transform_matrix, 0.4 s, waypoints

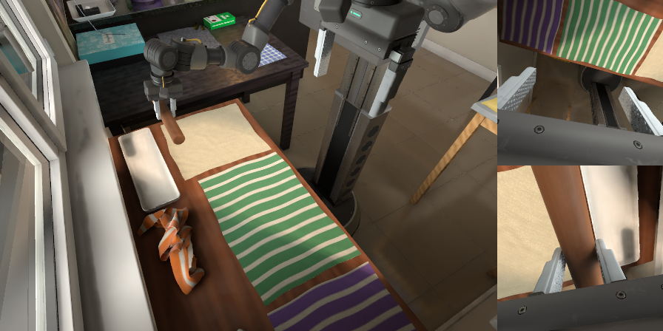R 652 -197 1003, 17 0 -99, 98 -5 17, 40. L 474 364 1368, 0 0 -100, 0 -100 0, 110. Camera 783 602 1606, -32 -57 -76, -86 51 -1
right matrix: 0.050 0.984 0.171 0.652 0.999 -0.051 0.001 -0.197 0.010 0.171 -0.985 1.003; gripper: 0.040
left matrix: 1.000 0.000 -0.002 0.474 0.000 -1.000 -0.001 0.364 -0.002 0.001 -1.000 1.368; gripper: 0.110

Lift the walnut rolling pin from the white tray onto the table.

right matrix: 0.039 0.980 0.194 0.579 0.999 -0.040 0.001 -0.201 0.009 0.194 -0.981 0.965; gripper: 0.030
left matrix: 1.000 0.000 0.000 0.474 0.000 -1.000 0.000 0.364 0.000 0.000 -1.000 1.368
